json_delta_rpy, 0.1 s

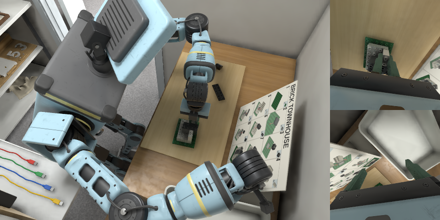R 620 -268 213, -1 -1 -100, -52 -85 1, 110. L 455 29 76, 0 0 -100, 100 -2 0, 15. Base. Camera 490 -487 986, -16 51 -85, 97 23 -4

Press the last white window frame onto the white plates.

{"left": {"position": {"x": 0.0, "y": 0.0, "z": -1.8}, "grip": 0.00}}
